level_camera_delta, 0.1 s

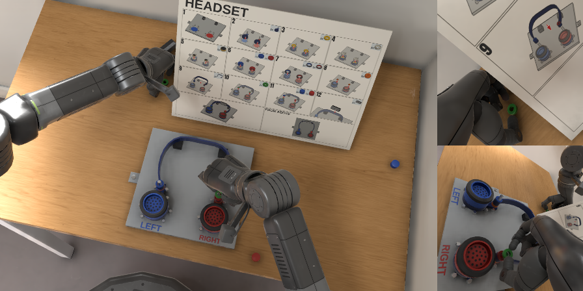R 14 1026 286, 1 100 0, -77 1 64, 5, tips 18 32 107, 18 59 108, 7 45 65, -10 42 57, -22 41 52. L -121 1082 579, 0 100 0, -46 0 -89, 15, tips 17 -25 107, 17 -69 108, 6 -43 75, -10 -40 66, -22 -39 59. Base. Camera 1083, 1 93 36, 100 -1 0

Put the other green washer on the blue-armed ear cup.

R500505500500500500495t500504498i501496499m500500500r500499500l501499501 L501505500500500500501t500500500i500500500m501500500r500500500l500500500 B500500500
